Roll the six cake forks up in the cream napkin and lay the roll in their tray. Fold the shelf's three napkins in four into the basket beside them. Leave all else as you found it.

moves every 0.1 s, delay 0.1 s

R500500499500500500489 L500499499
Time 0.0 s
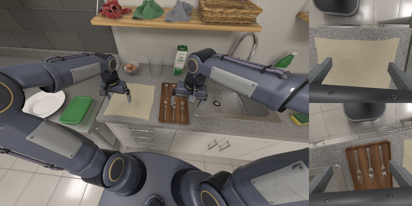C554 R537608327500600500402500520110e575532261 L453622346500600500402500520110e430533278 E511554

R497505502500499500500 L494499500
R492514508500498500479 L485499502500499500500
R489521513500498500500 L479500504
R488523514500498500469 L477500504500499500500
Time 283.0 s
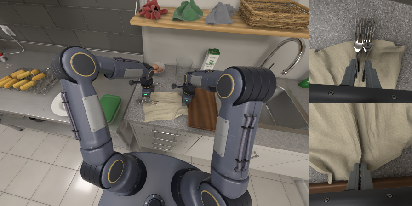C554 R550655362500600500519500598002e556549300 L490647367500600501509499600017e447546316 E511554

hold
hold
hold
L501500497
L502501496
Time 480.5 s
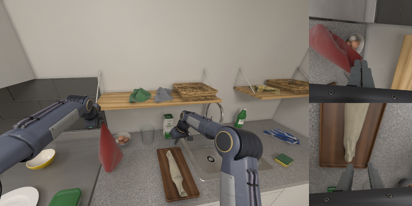C525 R532641390473596506411477460027e561561312 L428590379491579561488439578002e433542265 E492525

R502502500498512494500 L518519490497500500500
R501501499499507496500 L519520489497500499500
L520522489496500499500
R500499499 L522523489495501499500
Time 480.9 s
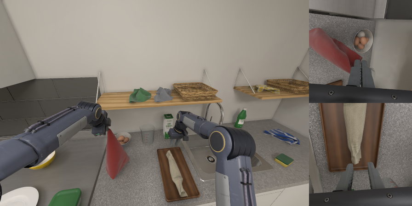C525 R533642390482598506405484475027e557561313 L436599375492582557488443581002e434542264 E492525

R500499499500500500500 L524524488494501499500
L525525487494500499500
L525525486494500499500e514500506
L526527486494500499500e515501506
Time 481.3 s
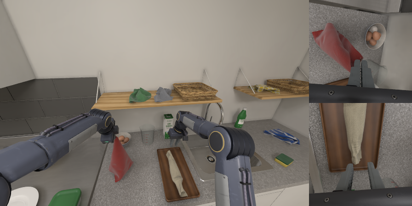C525 R532642390482598506404484475027e557561313 L446609371493586550487449585002e437542265 E492525

L528528486494500499500e514501508
L528529486495500500500
L527528486495500500500
L517517490
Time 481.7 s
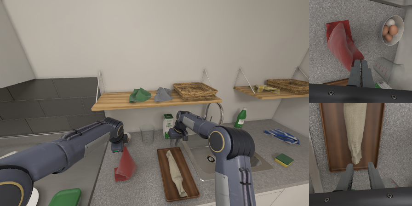C525 R532642390482598506404484475027e557561313 L457621365494590543487456589002e443542268 E492525

L506505496499500499500
hold
L499499499
hold
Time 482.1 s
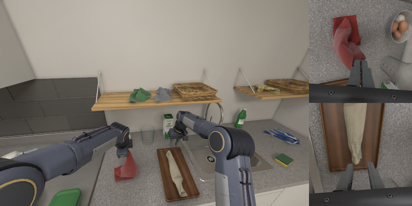C525 R532642390482598506404484475027e557561313 L461626363494591541487459590002e445542269 E492525

hold
L500499499
L500499500
hold
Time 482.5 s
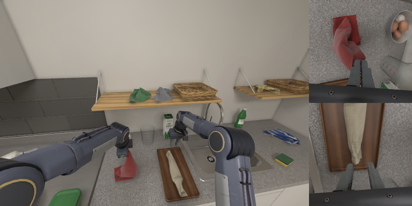C525 R532642390482598506404484475027e557561313 L462626363494591541487459590002e445542269 E492525

L500499499
hold
hold
hold
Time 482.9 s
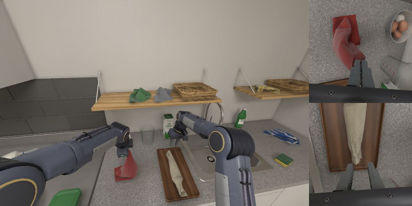C525 R532642390482598506404484475027e557561313 L462626363494591541487459590002e445542269 E492525

hold
E501502
E508519
E522546
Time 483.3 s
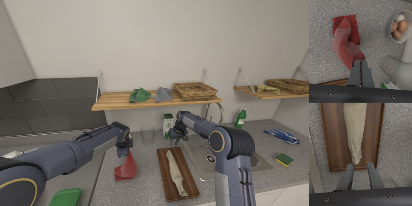C525 R533642390482598506404484475027e557561313 L462626363494591541487459590002e445542269 E492525

E535573
E540583
E534571
hold
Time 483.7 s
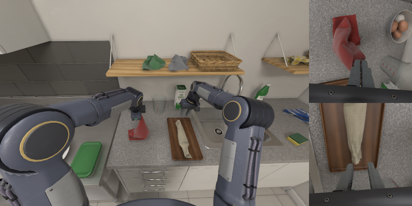C541 R555636387483598508402484489027e568554307 L481619370500591541499459591002e452536279 E500542

hold
hold
hold
hold
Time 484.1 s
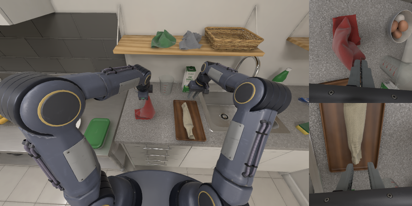C548 R563634385483598509401484494027e572552305 L488617372502591541504459591002e454534283 E503548

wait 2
R498497498502495503500 L496486496501505501500
R497496497504489505500 L492473494502509502500
R496495496505487506500 L490466493503511503500
R496496496505487507503 L491468493503511503500
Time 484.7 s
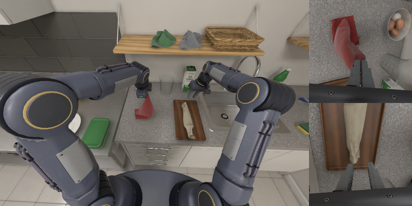C548 R562633385479597511403481486027e574552303 L487612371503591542511458590002e451533280 E503548

R496496497505487507500 L492469494503511503500
R495496497504487506500 L493470494504511503500
R494496496504487506500 L494471493504511503500
R494496495505487506500 L495472493503511503500
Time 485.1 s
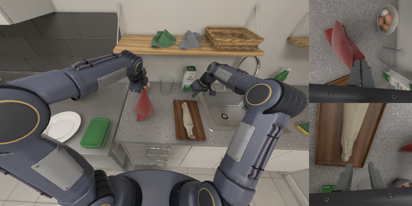C548 R561631384468594512410473466030e579553302 L483599369507589546527454585002e443532274 E503548

R494496495505487506500 L496473493503511503500
R494496496504487507500 L496473493503511503500
R494496496504487507503 L497473493503512503500
R493496495505487506500 L499472492504513504500
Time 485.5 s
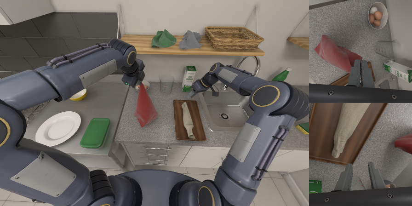C548 R558630383457590511421468448030e584554301 L482587367510587549542452577002e437532270 E503548

R493496495505487506500 L499472491504514504500
R493496494505487507500 L499472491504514504500
R493496495507488507500 L499471492504514504500
R492496496509489507500 L499472492504514504500
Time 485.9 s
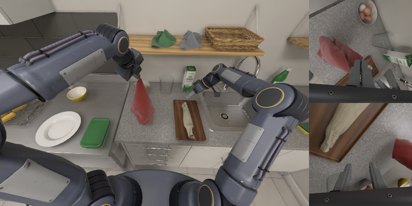C548 R556629381447584507436466431033e588556301 L481576364515585551560451564002e433532266 E503548

R492496495510489508500 L499474491503514504500
R490496495511489508500 L499476492503514505500
R490496495511490508500 L500478493504514505500
R489496495510490508500 L500482494504514504500
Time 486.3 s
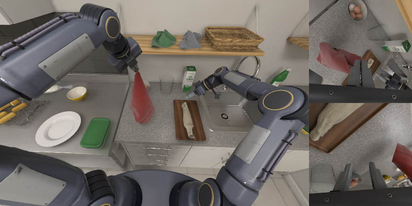C548 R552627379436576509452470417033e592557299 L481565361521583551574453547002e431533264 E503548

R488496495510490508500 L499488495504514504500
R487496495511489508500 L500492497504514504500
R487495494511489508500 L500496498
R486496494510489508500
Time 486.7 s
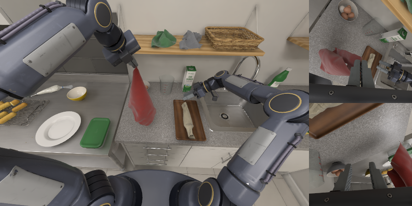C548 R547626378426567510469479407033e596560298 L481559359526582551585456528002e429533263 E503548

R486496494510489508500 L500499498500501500500
R485496494511489508500
R485496493511490508500 L499499499500500500500
R486496493510490507500
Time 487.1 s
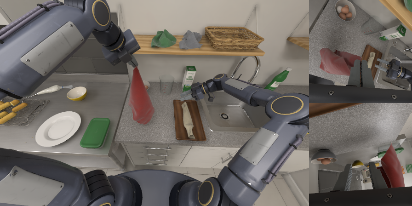C548 R542625376418557507486492401033e600563299 L481559359527582551586456525002e429533263 E503548

R492498495506494504500
R497498498502498502500
R499499499
hold
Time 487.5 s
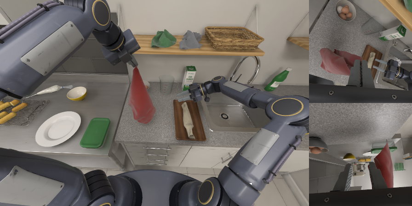C548 R538624374414550504495500400033e602566300 L481559359527582551586456526002e429533263 E503548

hold
hold
hold
hold
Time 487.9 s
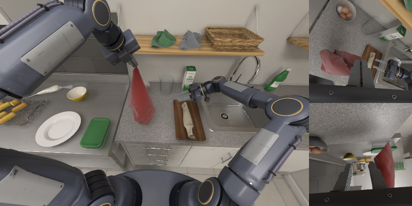C548 R538624374413550504495500400033e602566300 L481559359527582551586456526002e429533263 E503548

hold
hold
hold
hold
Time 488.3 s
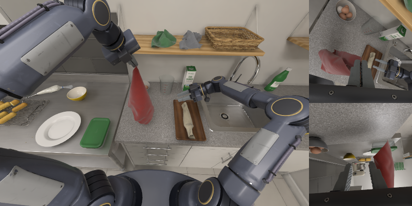C548 R538624374413550504495500400033e602566300 L481559359527582551586456526002e429533263 E503548

hold
hold
hold
hold
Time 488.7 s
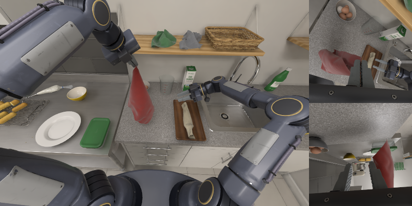C548 R538624374413550504495500400033e602566300 L481559359527582551586456526002e429533263 E503548

hold
hold
hold
hold
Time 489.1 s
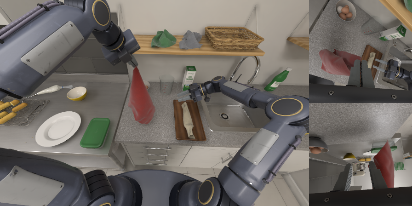C548 R538624374413550504495500400033e602566300 L481559359527582551586456526002e429533263 E503548

hold
hold
hold
hold
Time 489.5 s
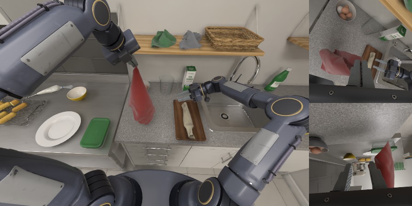C548 R538624374413550504495500400033e602566300 L481559359527582551586456526002e429533263 E503548

hold
hold
hold
hold
R492497491500502500500 L500500500499494497500
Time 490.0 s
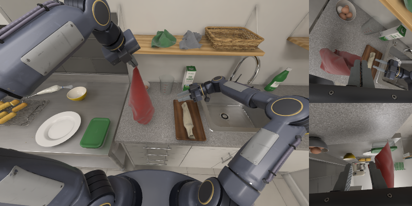C548 R538624374413550504495500400033e602566300 L481559359527582551586456526002e429533263 E503548

R485495484500504501500 L501500501498488493500
R481494480501506501500 L501499501497485492500
R482494481501506501500 L501498501497485492500
R483494482500506501500 L501499502497485492500
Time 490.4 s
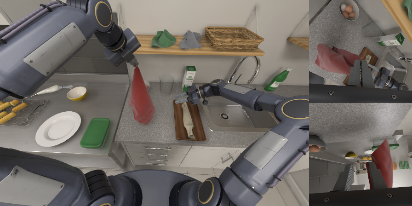C548 R532622368413549510489501401033e602561295 L482559360525581552576450541002e429533263 E503548

R483494482500506501500 L501500502497485492500
R483494482500506501500 L501500502497484492500
R484495483501505501500e494486485 L501499502497485492500
R484495483501505501500e494487486 L501499502497485491500
